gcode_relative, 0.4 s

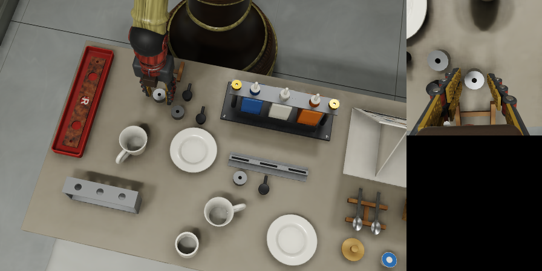R 568 169 30, 0 0 -100, 38 -93 0, 47. Camera 965 582 1221, -29 -19 -94, -57 82 0

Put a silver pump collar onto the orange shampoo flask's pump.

G91 G1 X0.0 Y0.0 Z0.0 A-0.1 B0.1 C0.0 S28.5
